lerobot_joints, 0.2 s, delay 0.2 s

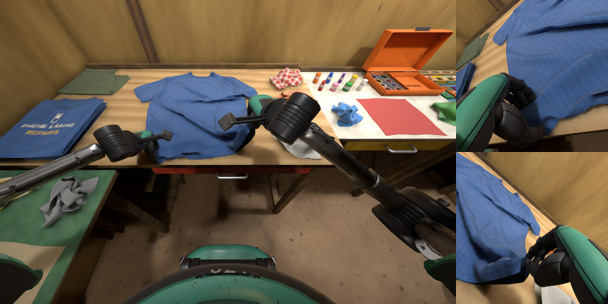R joints 43 34 -45 134 11 -92 52, 476 -73 961, 30 2 -96, 95 9 30, 0, tips 17 47 121, 20 59 126, 4 56 125, -13 52 122, -28 53 110. L joints 33 68 -45 129 26 -76 74, 457 260 836, 4 1 -100, -96 -29 -4, 42, tips 14 -18 124, 21 -75 126, 3 -75 125, -13 -76 121, -28 -77 109. Torso joints 236. Base. Head 0 46. Camera 136 0 1278, 60 0 -80, 0 -100 0
{"right_j1.pos": 42.8, "right_j2.pos": 34.4, "right_j3.pos": -45.4, "right_j4.pos": 133.7, "right_j5.pos": 10.6, "right_j6.pos": -92.5, "right_j7.pos": 51.9, "right_grip.pos": 0, "right_thumb_x.pos": 17.1, "right_thumb_y.pos": 46.9, "right_thumb_z.pos": 120.6, "right_index_x.pos": 19.9, "right_index_y.pos": 59.4, "right_index_z.pos": 125.9, "right_middle_x.pos": 4.0, "right_middle_y.pos": 56.1, "right_middle_z.pos": 124.9, "right_ring_x.pos": -12.6, "right_ring_y.pos": 51.6, "right_ring_z.pos": 121.8, "right_little_x.pos": -27.6, "right_little_y.pos": 53.0, "right_little_z.pos": 109.5, "left_j1.pos": 32.9, "left_j2.pos": 67.8, "left_j3.pos": -44.9, "left_j4.pos": 128.6, "left_j5.pos": 26.1, "left_j6.pos": -76.1, "left_j7.pos": 73.7, "left_grip.pos": 43, "left_thumb_x.pos": 14.1, "left_thumb_y.pos": -18.5, "left_thumb_z.pos": 123.8, "left_index_x.pos": 21.0, "left_index_y.pos": -75.4, "left_index_z.pos": 125.6, "left_middle_x.pos": 3.5, "left_middle_y.pos": -74.8, "left_middle_z.pos": 125.1, "left_ring_x.pos": -12.8, "left_ring_y.pos": -76.1, "left_ring_z.pos": 121.3, "left_little_x.pos": -27.5, "left_little_y.pos": -77.5, "left_little_z.pos": 109.1, "t1.pos": 235.9, "forward.pos": 0.0, "left.pos": 0.0, "turn_left.pos": 0.0, "pan.pos": 0.0, "tilt.pos": 45.7}

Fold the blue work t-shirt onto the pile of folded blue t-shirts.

{"right_j1.pos": 43.0, "right_j2.pos": 34.3, "right_j3.pos": -45.4, "right_j4.pos": 133.6, "right_j5.pos": 10.6, "right_j6.pos": -92.5, "right_j7.pos": 51.9, "right_grip.pos": 0, "right_thumb_x.pos": 19.6, "right_thumb_y.pos": 69.1, "right_thumb_z.pos": 108.4, "right_index_x.pos": 19.7, "right_index_y.pos": 38.9, "right_index_z.pos": 117.5, "right_middle_x.pos": 4.6, "right_middle_y.pos": 47.4, "right_middle_z.pos": 120.5, "right_ring_x.pos": -12.6, "right_ring_y.pos": 51.5, "right_ring_z.pos": 121.8, "right_little_x.pos": -27.6, "right_little_y.pos": 52.9, "right_little_z.pos": 109.5, "left_j1.pos": 32.6, "left_j2.pos": 67.7, "left_j3.pos": -45.2, "left_j4.pos": 128.4, "left_j5.pos": 25.5, "left_j6.pos": -75.7, "left_j7.pos": 73.9, "left_grip.pos": 23, "left_thumb_x.pos": 16.2, "left_thumb_y.pos": -35.7, "left_thumb_z.pos": 121.1, "left_index_x.pos": 21.0, "left_index_y.pos": -65.0, "left_index_z.pos": 123.4, "left_middle_x.pos": 4.5, "left_middle_y.pos": -69.8, "left_middle_z.pos": 124.0, "left_ring_x.pos": -12.7, "left_ring_y.pos": -69.1, "left_ring_z.pos": 121.3, "left_little_x.pos": -27.6, "left_little_y.pos": -71.5, "left_little_z.pos": 109.1, "t1.pos": 235.6, "forward.pos": 0.2, "left.pos": 0.0, "turn_left.pos": 0.0, "pan.pos": 0.0, "tilt.pos": 45.6}
